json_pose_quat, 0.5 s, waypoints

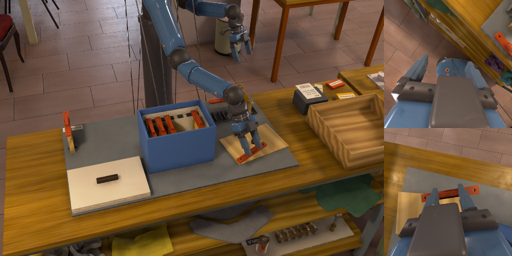R 718 -280 98, 56 -6 -82, -11 -99 0, 49. L 287 215 123, 39 0 -92, 0 -100 0, 94. Base. Camera 1326 -1316 1200, -51 57 -65, 73 68 2
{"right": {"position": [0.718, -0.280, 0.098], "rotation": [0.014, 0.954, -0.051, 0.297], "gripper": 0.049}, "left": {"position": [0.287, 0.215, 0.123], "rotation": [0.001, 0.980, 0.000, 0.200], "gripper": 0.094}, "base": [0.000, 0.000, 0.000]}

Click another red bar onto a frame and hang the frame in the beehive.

{"right": {"position": [0.625, -0.192, 0.166], "rotation": [-0.073, 0.930, 0.213, 0.291], "gripper": 0.039}}
